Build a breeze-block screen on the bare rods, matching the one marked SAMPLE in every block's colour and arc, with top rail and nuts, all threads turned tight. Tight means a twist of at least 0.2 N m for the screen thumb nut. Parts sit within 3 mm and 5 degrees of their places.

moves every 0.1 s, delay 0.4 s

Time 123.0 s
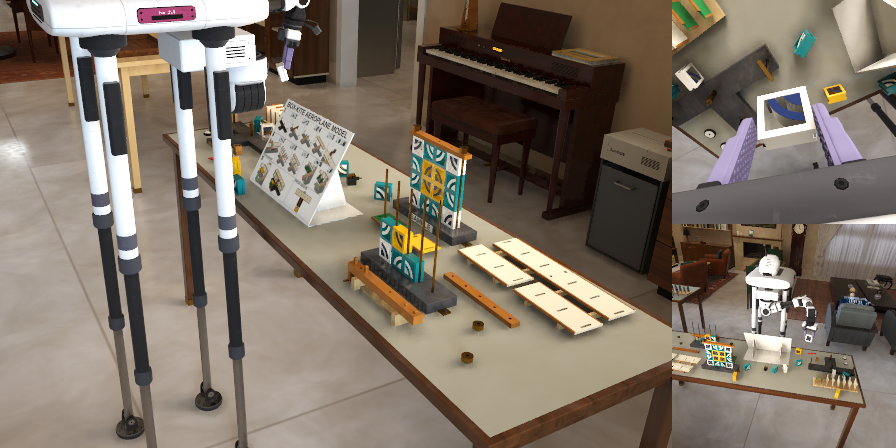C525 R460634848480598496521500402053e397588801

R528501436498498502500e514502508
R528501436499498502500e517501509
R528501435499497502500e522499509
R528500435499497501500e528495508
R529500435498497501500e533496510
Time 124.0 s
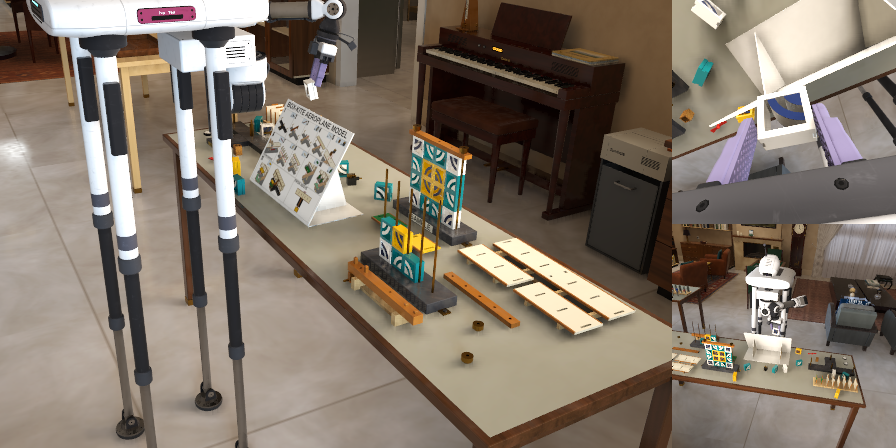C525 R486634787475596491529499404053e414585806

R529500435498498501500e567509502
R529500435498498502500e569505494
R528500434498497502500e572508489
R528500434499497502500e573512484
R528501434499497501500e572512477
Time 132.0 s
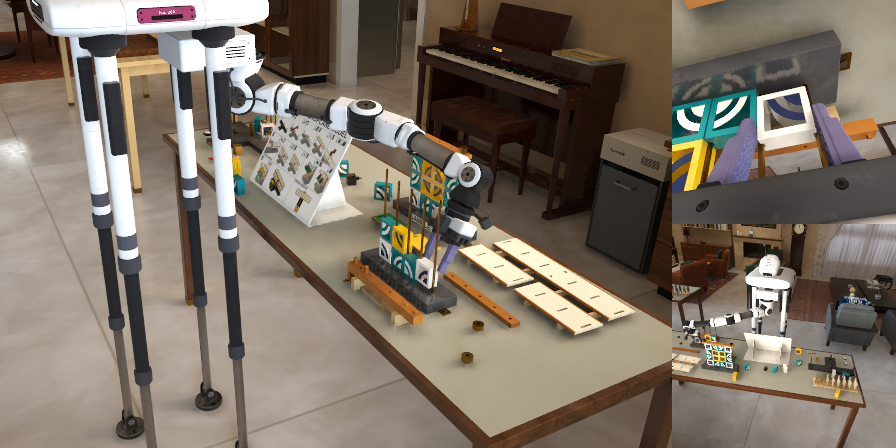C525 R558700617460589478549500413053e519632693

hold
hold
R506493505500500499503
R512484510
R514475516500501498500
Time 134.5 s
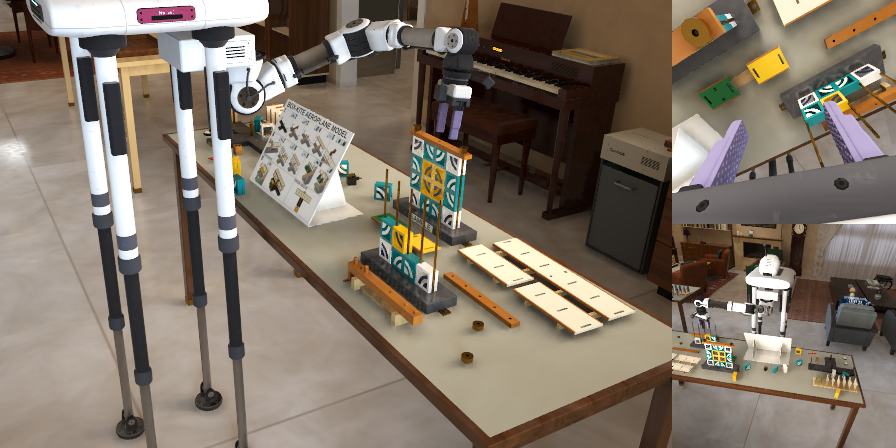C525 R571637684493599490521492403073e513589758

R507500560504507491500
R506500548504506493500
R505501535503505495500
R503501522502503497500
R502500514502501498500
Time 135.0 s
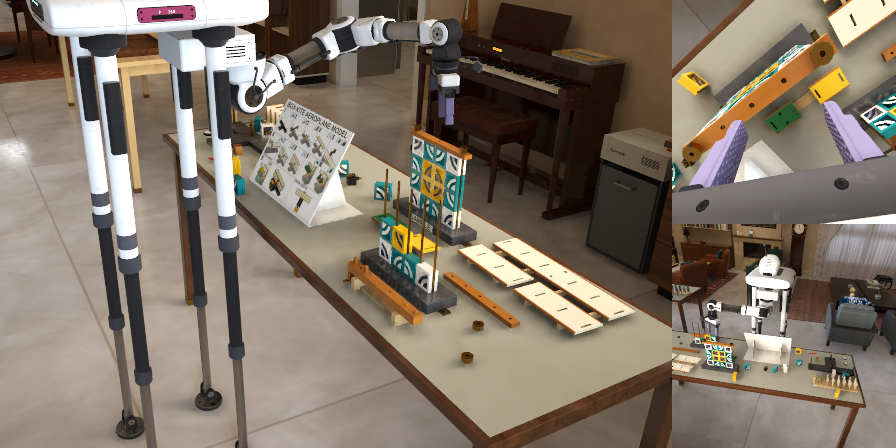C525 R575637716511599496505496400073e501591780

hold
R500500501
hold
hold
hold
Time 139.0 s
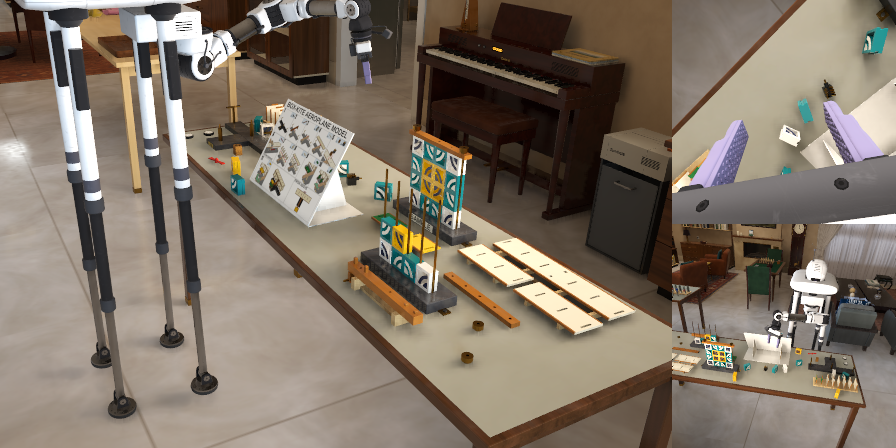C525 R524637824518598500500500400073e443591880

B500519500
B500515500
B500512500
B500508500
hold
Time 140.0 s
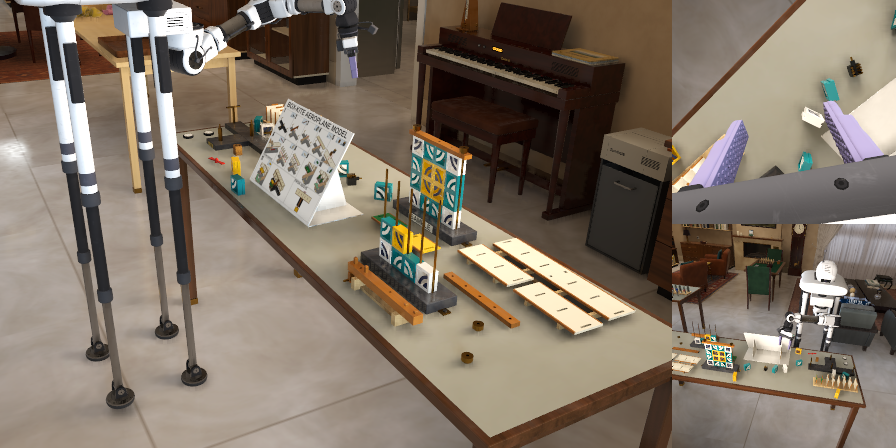C525 R516637840518598500499500400073e435591894

R491515526505511503500
R487522537507515504500
R483527547509519505500
R481530554511522506500
R480531555511523507500
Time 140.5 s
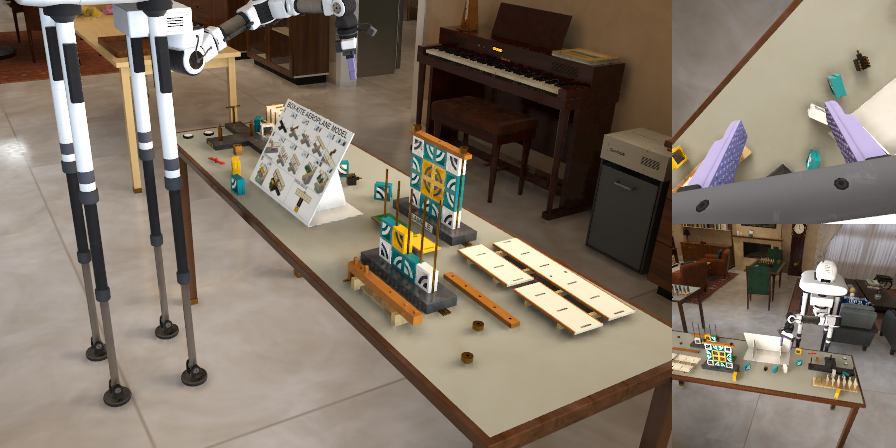C525 R513641846516599503489505401081e433593897

R480532555510523508500
R480532556509523509500
R480532556509523510500
R480531555509523510500
R480531555509523510500
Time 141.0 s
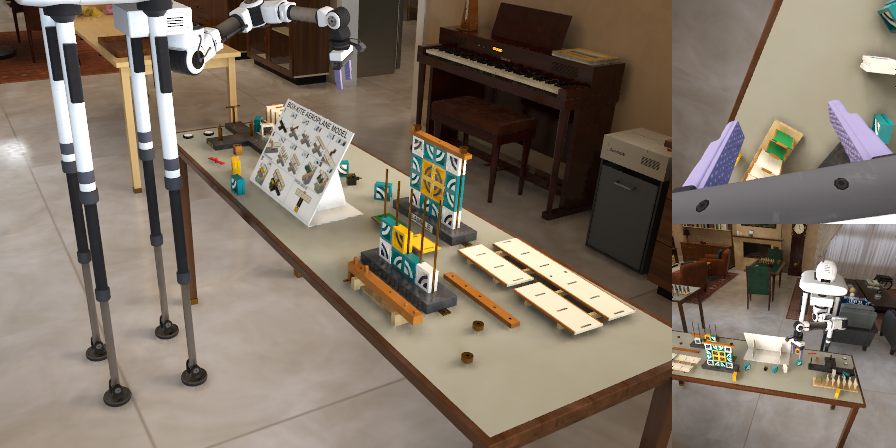C525 R505654869510598515457518412081e421598908

R480531556509522511500
R480531555508522512500
R481530553507521512500
R483526547506518511500
R486522539505515509500
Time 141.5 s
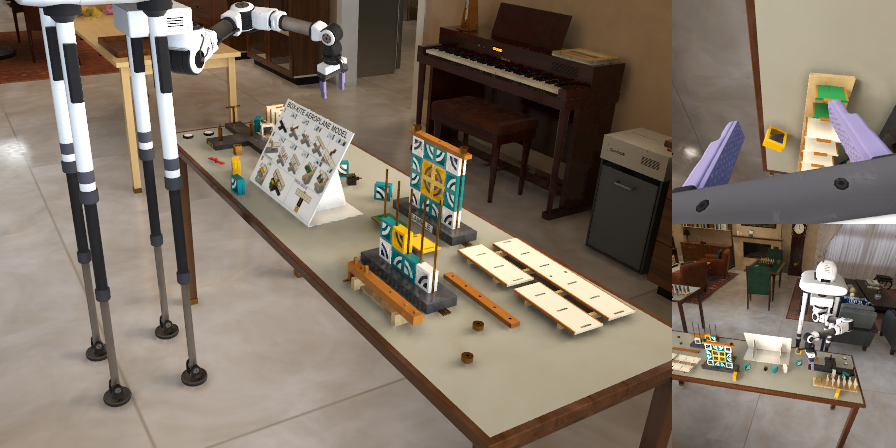C525 R494672900502596529420519443081e410602916

R489517531504512507500
R491515525503509505500
R492515522502507505500
R493516522502507505500
R494517521502506504500
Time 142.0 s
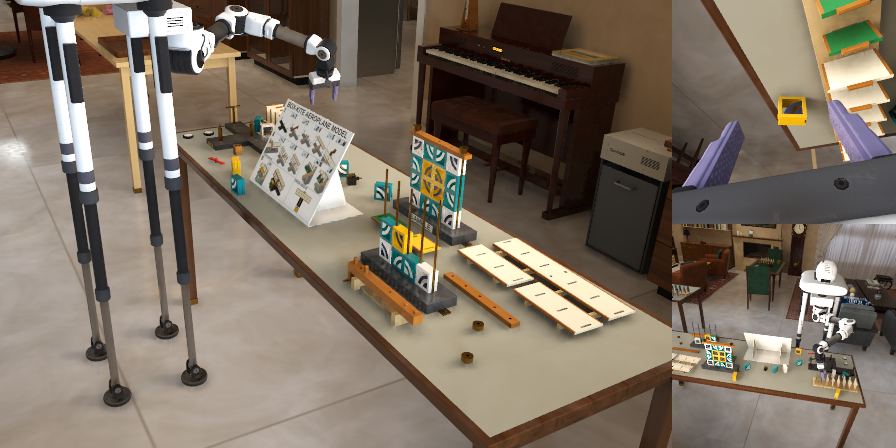C525 R487684920496592538405508469081e405605919

R494517520502505503500
R495517518501504502500
R497516514
R499511508
R500504503501500500500
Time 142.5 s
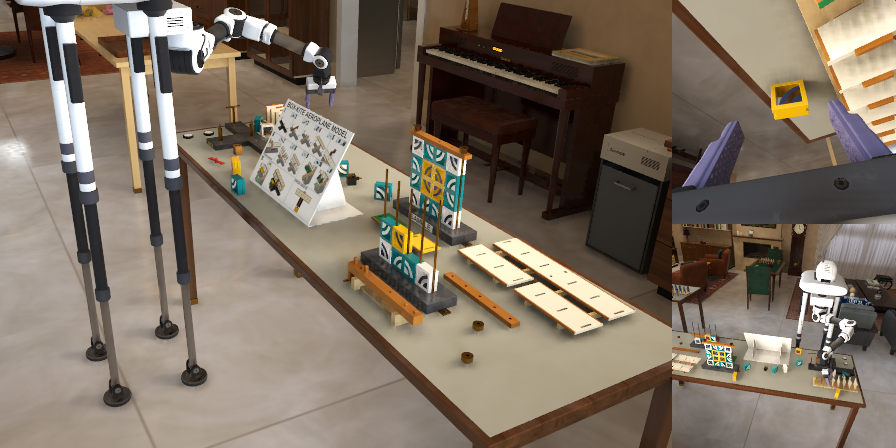C525 R483693932494590542402501482081e403609920

hold
hold
hold
R499509504500500500487
R498518509
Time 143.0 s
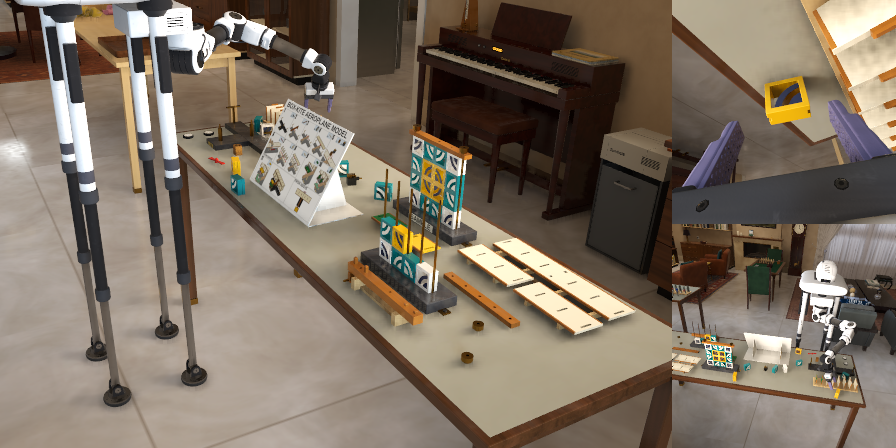C525 R482698936493590543401500485081e403611920

R497523511500501501500
R498521511
R498519511
R498516510
R499509506
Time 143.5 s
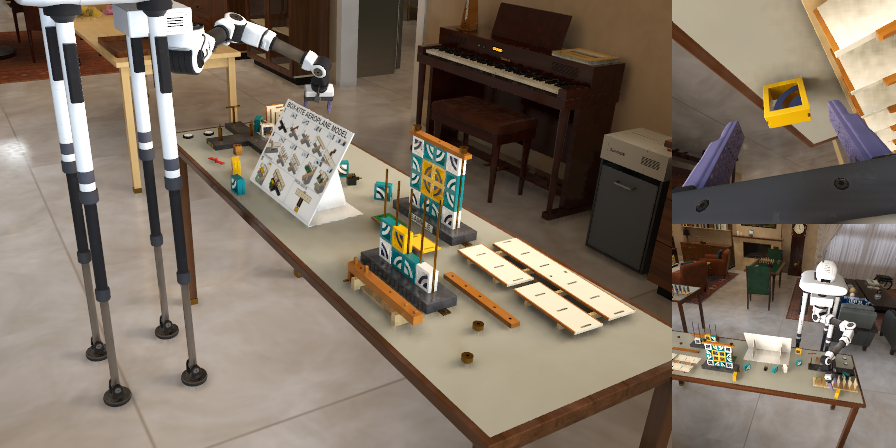C525 R481704939493590543401500485081e403614921

R499503502
hold
hold
hold
R500500500500500500460
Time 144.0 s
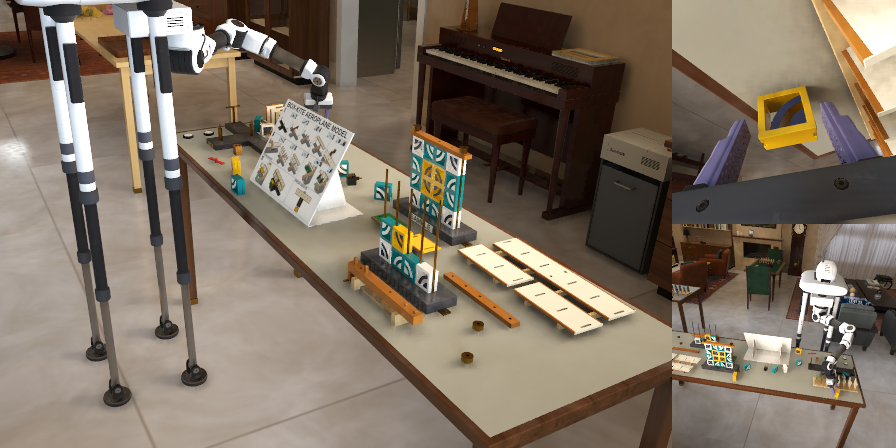C525 R481710943493590543401499486068e403618921

R500500500500500500460
R500500500500500500460
hold
hold
R500500500500500500460
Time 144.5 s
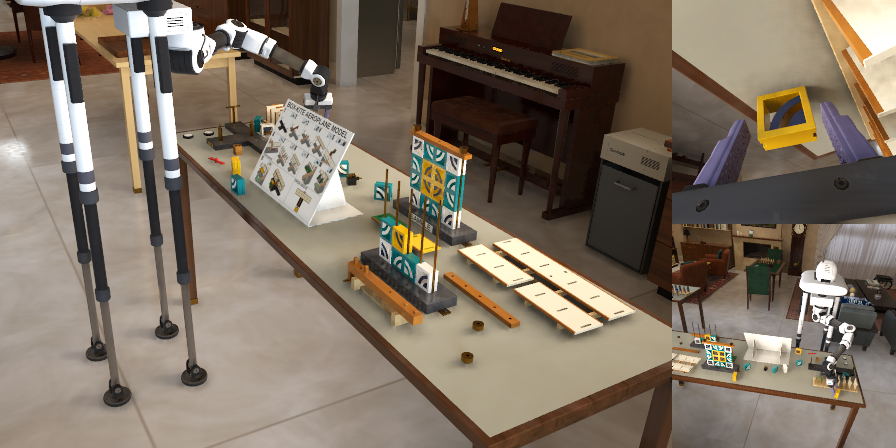C525 R481710943493590543401499486068e403618921

R500500500500500499490
R500500500500500499490
R500500500500500500490
hold
hold
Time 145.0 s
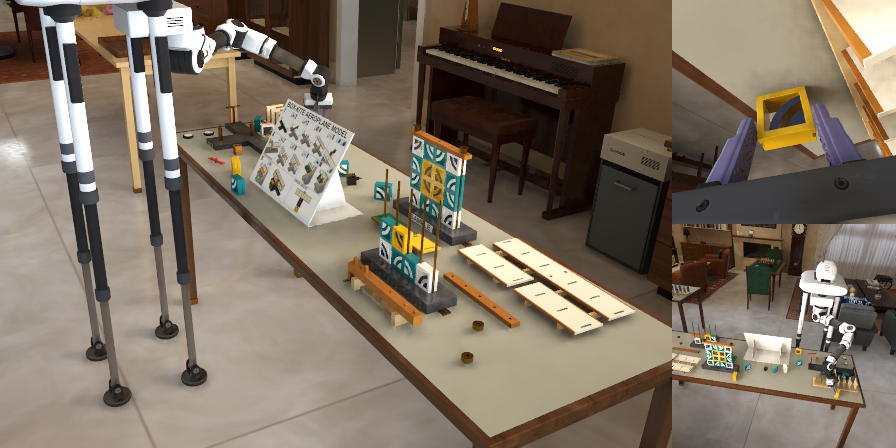C525 R480710943493590544401500485053e403618921

hold
hold
hold
hold
R501488497
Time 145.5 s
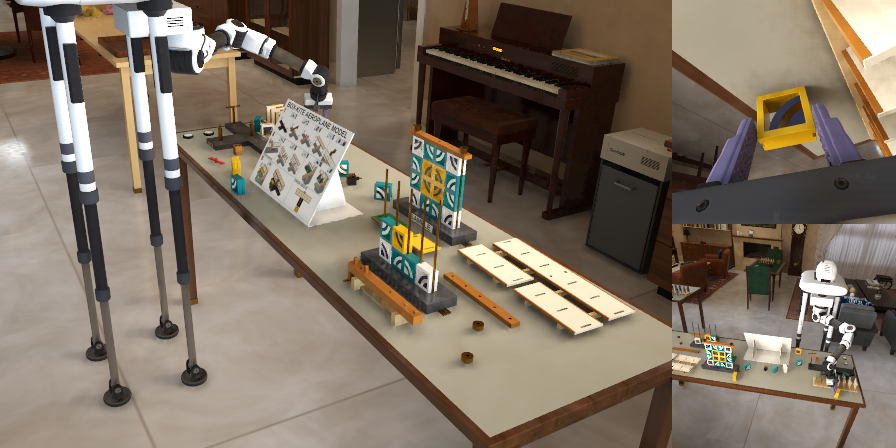C525 R480710943493590544401500485053e403618921

R501477493499501500500
R502468487499502500500
R503467481499503500500e497482499
R505466475499504500500e498481498
R505466471499505500500e500481497
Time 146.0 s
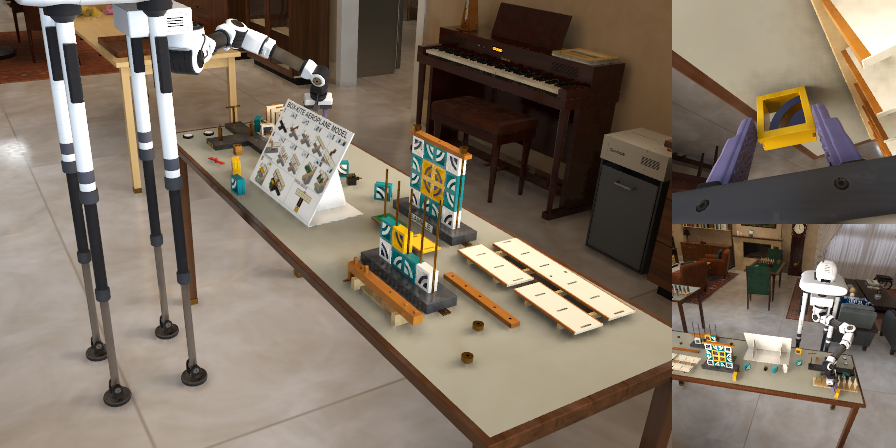C525 R481707942493590543401500486053e402615921

R506461464499505501500e502477495
R507456458499506501500e504474493
R508452453498507501500e506473491
R508451451498508500500
R509451450498508500500e507480491
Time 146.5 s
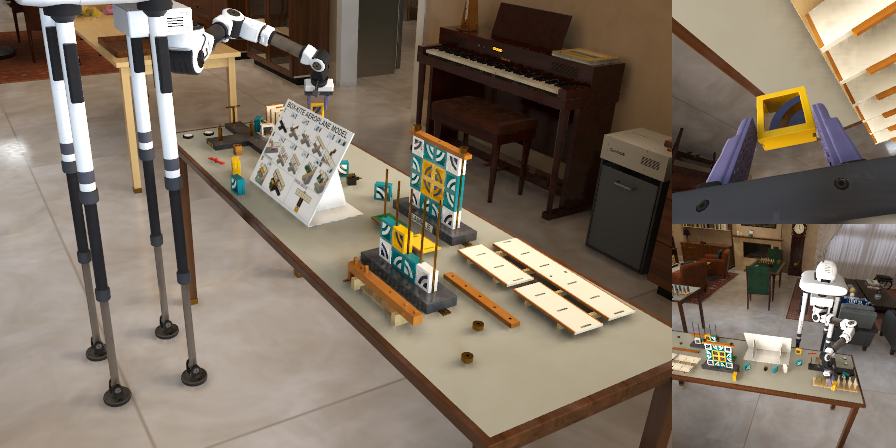C525 R482690931496591542400500492053e401605920

R509451450499507501500e510490493
R508451450499507501500e514490491
R508451450498507501500
R509452448498508500500
R509456446499509500500
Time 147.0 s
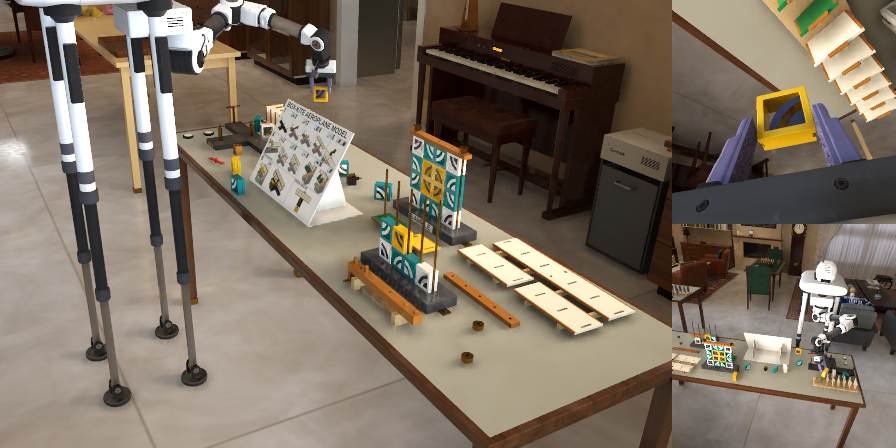C525 R486666907501592540400499505053e404594916

R510464442499509500500
R511471438499510500500
R511480435499510500500
R511487432499511500500
R511494431499511500500
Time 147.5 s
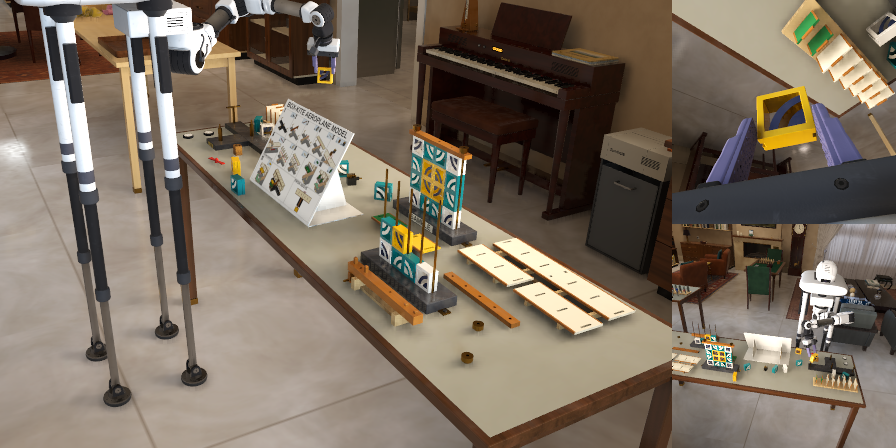C525 R490642881506592538402499519053e413585907

R511498431499511500500
R512500432499511499500
R512499431499511499500
R511499431500511499500
R511499431500511499500
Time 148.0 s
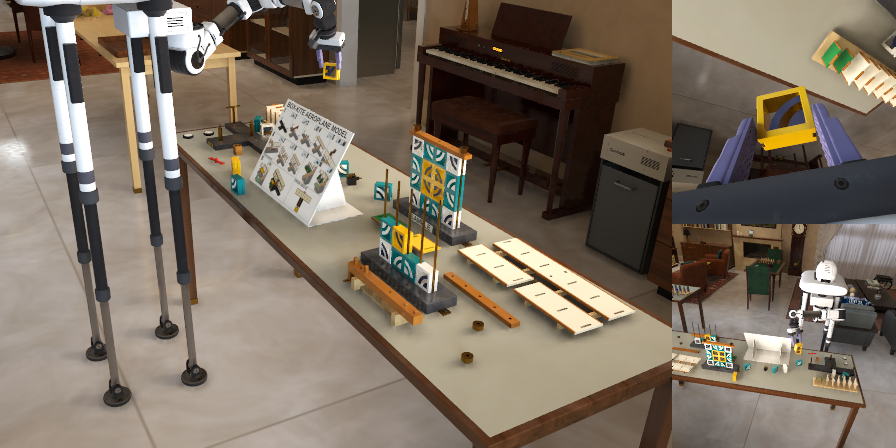C525 R496635845513593535408499538053e430581892

R511499431500511499500
R511499431500511499500
R511499431500511499500
R511499431500511498500
R511499431500511498500
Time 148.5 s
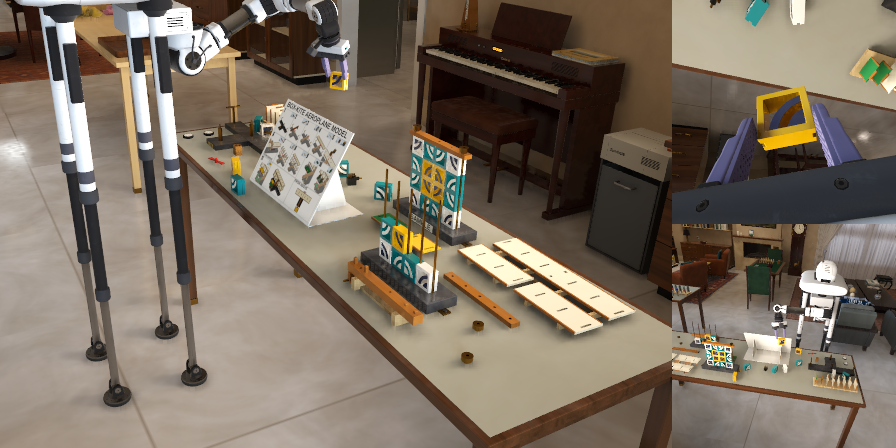C525 R502635813520593532415500553053e446581870

R511499431501511498500
R511499431501511499500
R512499431501511498500
R512499431501511498500
R511499432501511498500
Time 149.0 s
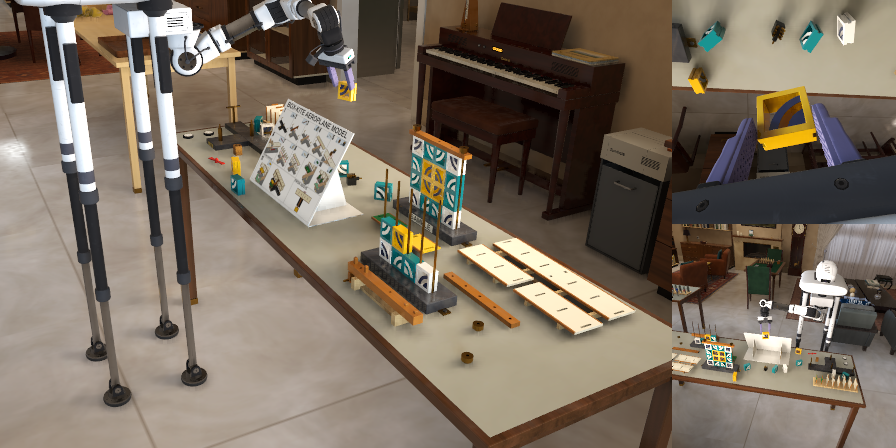C525 R507634778527592528427500568053e456584841

R510498436501510498500
R510499442501509498500
R508499458501507498500
R505499473500505498500
R504499485500503499500
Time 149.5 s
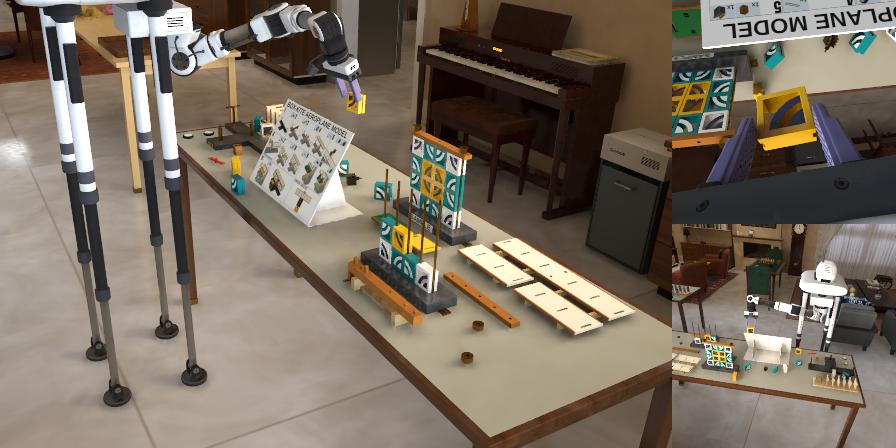C525 R513634744533591525441499581053e453591806

R503499489500502499500
R502500490
R502499491500501499500
R501500495500501500500
hold
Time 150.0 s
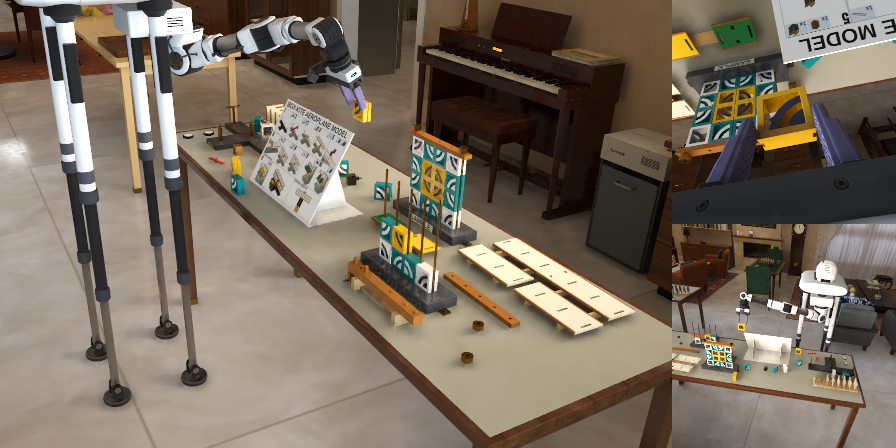C525 R516634726537590523449499586053e446595788

hold
R500499500
hold
hold
hold
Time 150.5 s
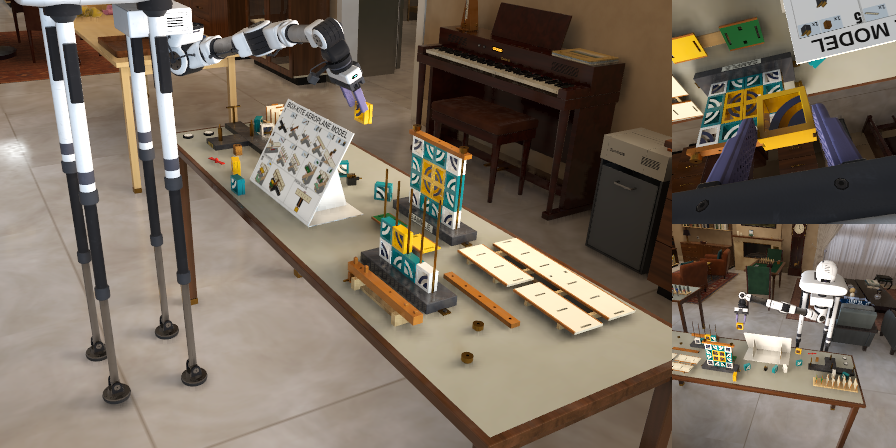C525 R516634724538590523450499587053e444597784

B499497500
B498492500
B497487500
B496482500
B495478500
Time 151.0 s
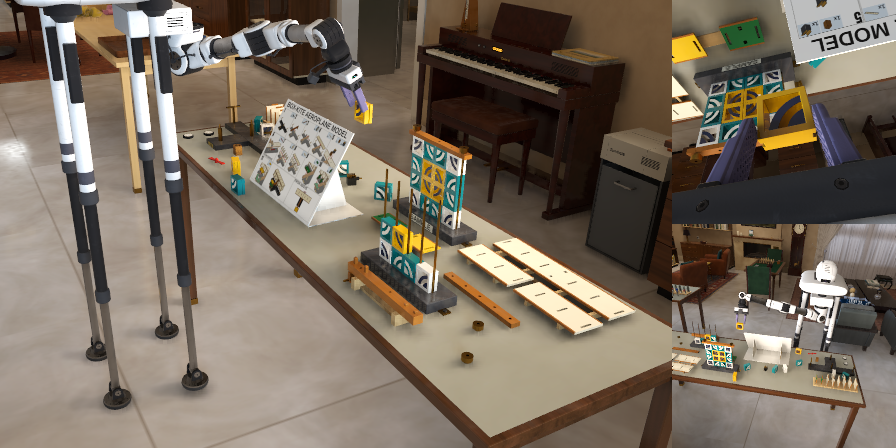C525 R516634724538590523450499587053e444597784

B495474500
B494471500
B493468500
B492465500
B491462500
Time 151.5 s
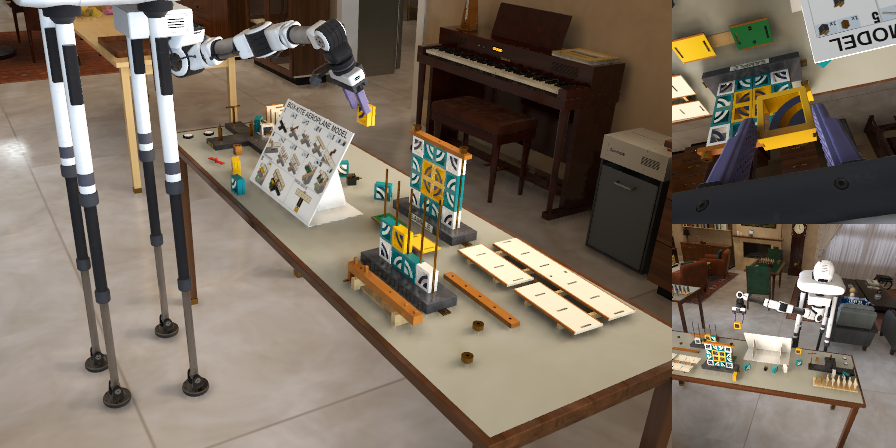C525 R518634716538590523450499587053e446597774

B491459500
B490456499
B490455499
B490454500
B490453500
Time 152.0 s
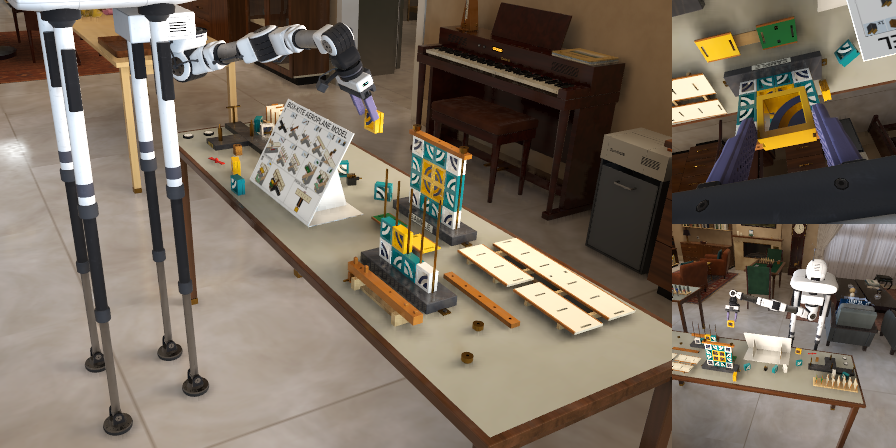C525 R524634697538590523450499587053e452597757

B490452500
B489452500
B490453500
B490454500
B490456500
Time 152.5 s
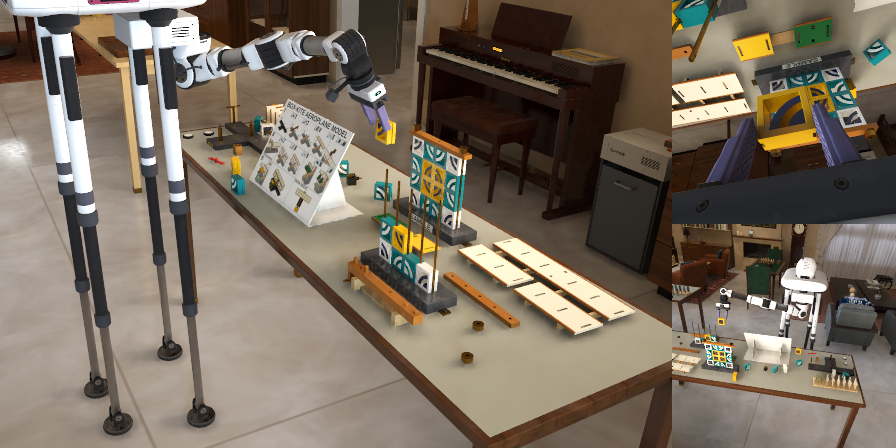C525 R530634676538590523450499587053e459597733

B490457500
B491459499
B492461499
B492464500
B493468500
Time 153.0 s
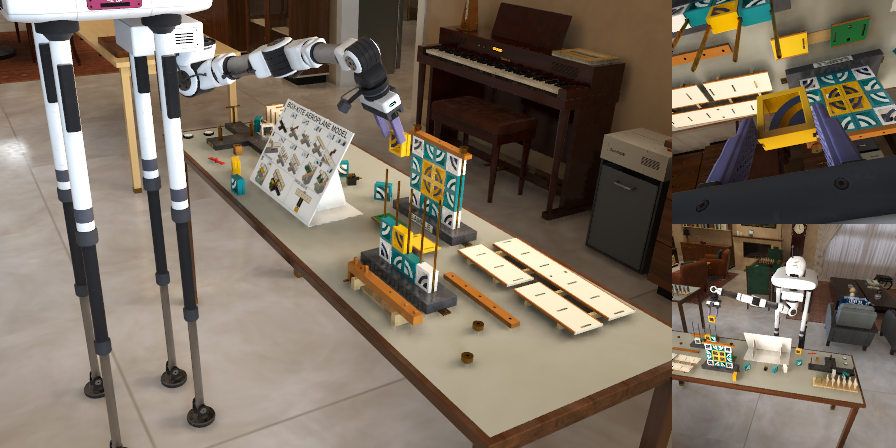C525 R537634653538590523450499587053e465597711

B493471500
B494475500
B495479500
B497483500
B498487500
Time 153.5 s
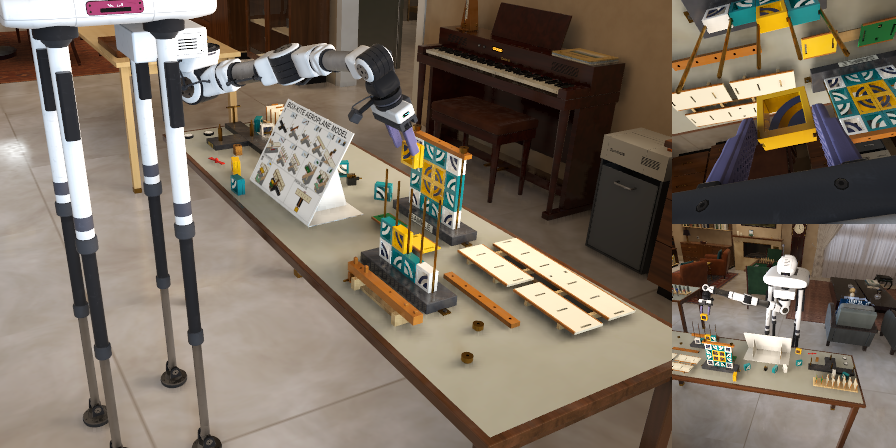C525 R543634634538590523450499587053e471597693

B498492500
hold
hold
hold
hold
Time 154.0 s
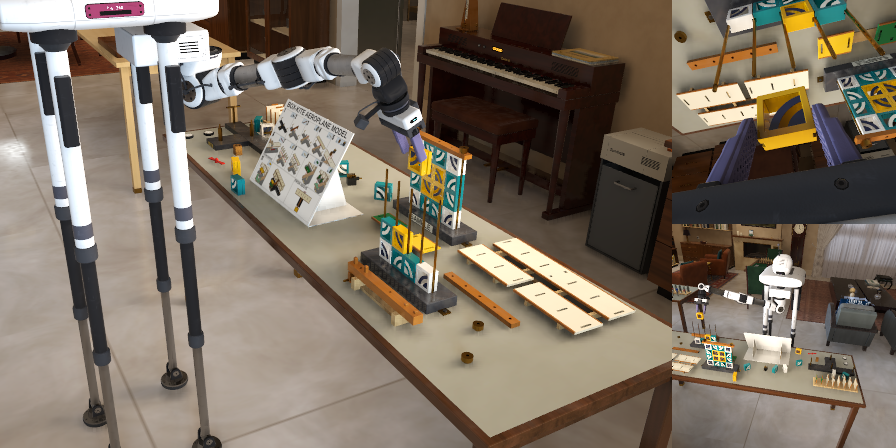C525 R546634625538590523450499587053e473597685

hold
hold
hold
hold
R500510500
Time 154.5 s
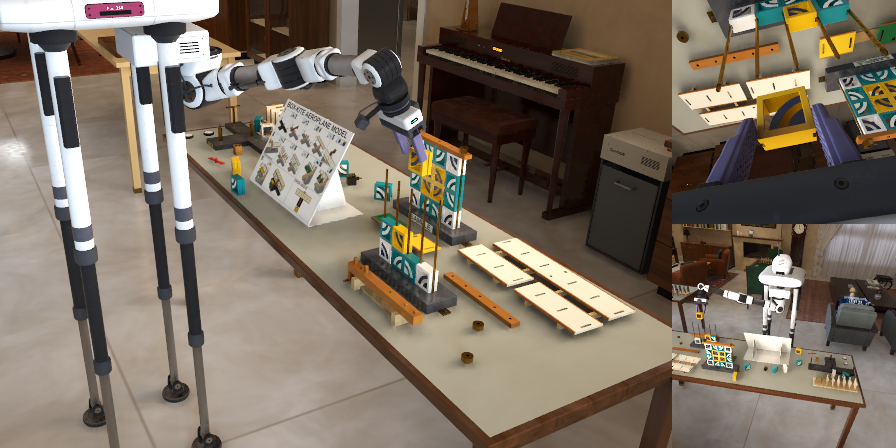C525 R545634625538590523450499587053e473597685

R500520500
R500525500501500500500
R501521500
R500512500
R500504500
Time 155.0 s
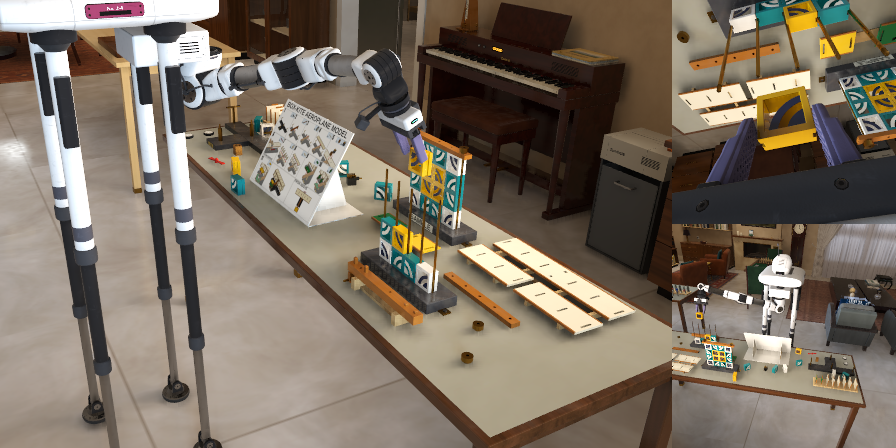C525 R545637625538590523450499587053e475598687

hold
hold
hold
R501504500500501500500
R501508500
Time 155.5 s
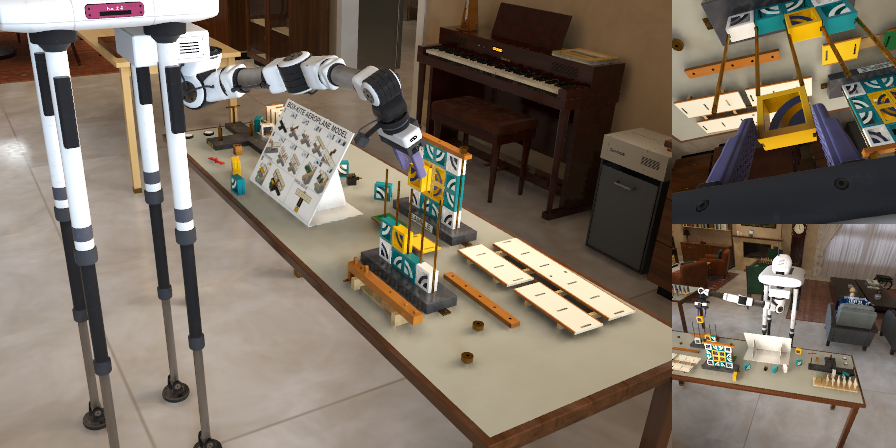C525 R545644625538590523450498587053e476600688

R501508500500501499500
R500505499
R500504499
R500505500
R500506500
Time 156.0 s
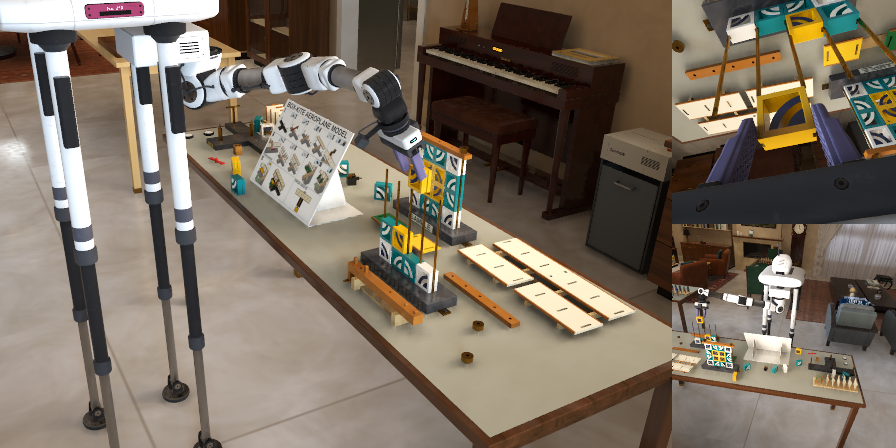C525 R546646625538590523451499587053e477601689

R500505500
R500503500
hold
hold
hold
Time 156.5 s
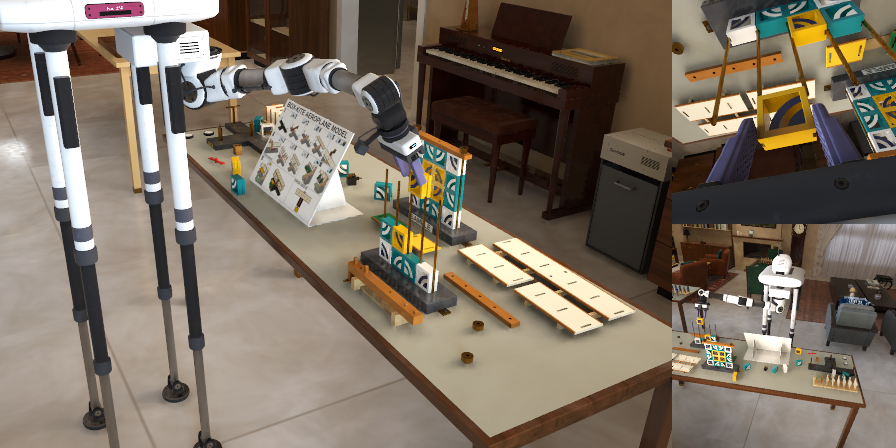C525 R546649625539589523451499587053e478602690

R500506500
R500513500
R500519500
R500520500
R500527500
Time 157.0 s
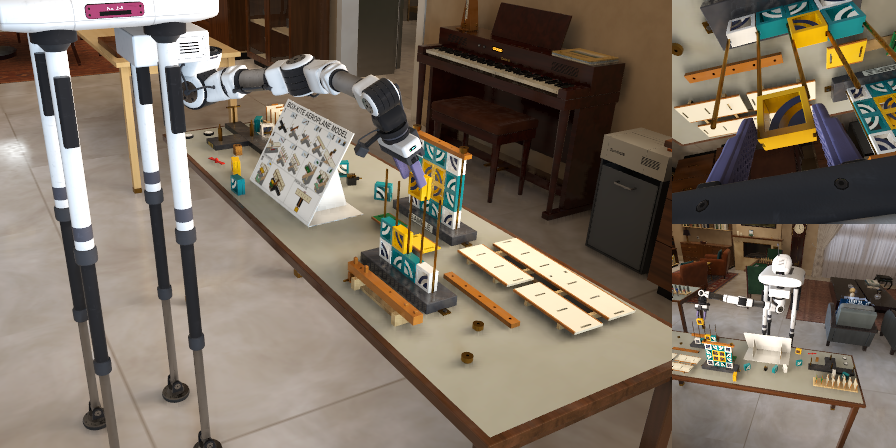C525 R546649625539589523451499587053e478602690

R500534499
R500539499499500499500
R500537499
R500530499
R501523498
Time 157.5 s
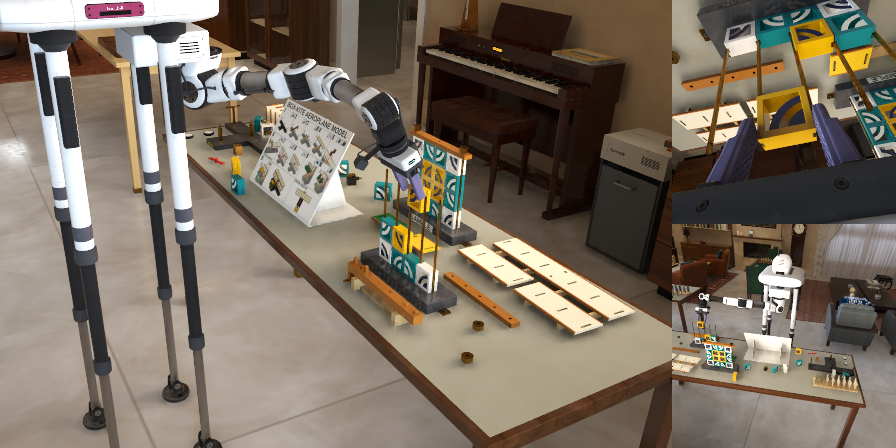C525 R545660625539589522451499587053e480608691

R500519499
R500519499
R501521499500500500500
R500521500
R500519499
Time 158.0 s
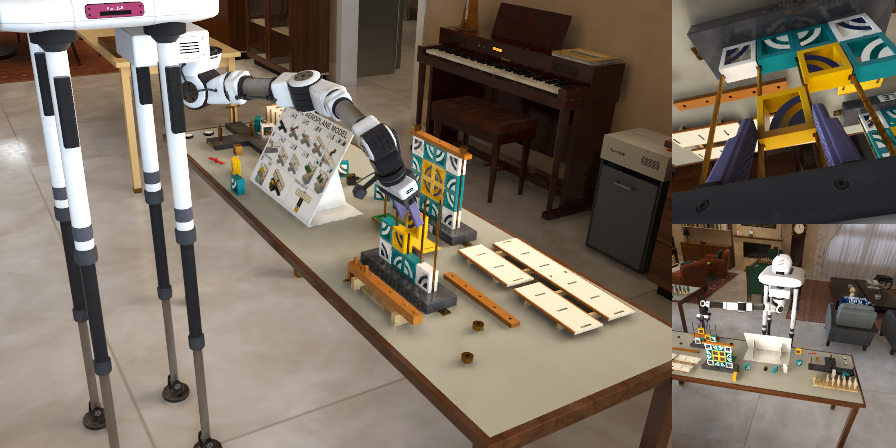C525 R545676625539589522451500587053e481614692

R500515500500501500500
R500509500
hold
hold
hold
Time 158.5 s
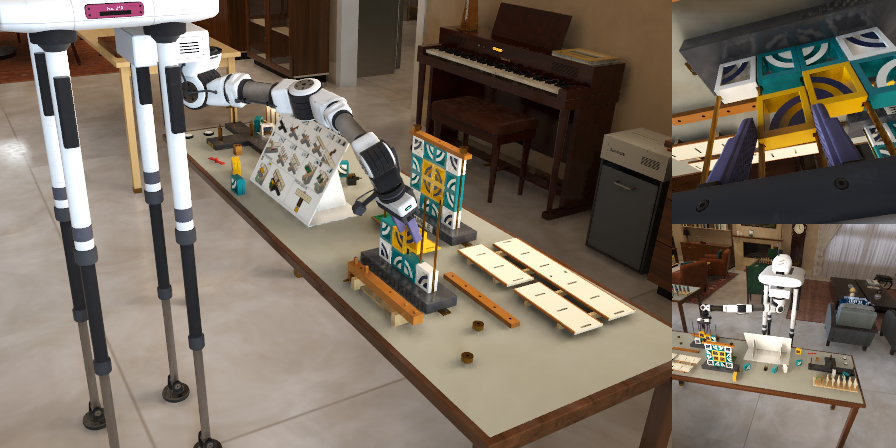C525 R545687625539590522451499587053e481619691

hold
R500500500500500500517
hold
hold
hold
